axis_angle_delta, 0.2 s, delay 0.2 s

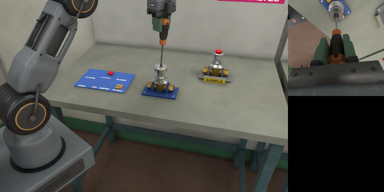R 603 -18 1111, 0 0 -100, 100 -8 0, 30. Base. Camera -95 -588 1430, 59 57 -57, 68 -73 -2

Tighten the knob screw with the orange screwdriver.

position: -0.2 0.0 0.1; rotation: 0.00 0.00 1.00 49.2; gripper: 2.1
base: 0.0 0.0 0.0
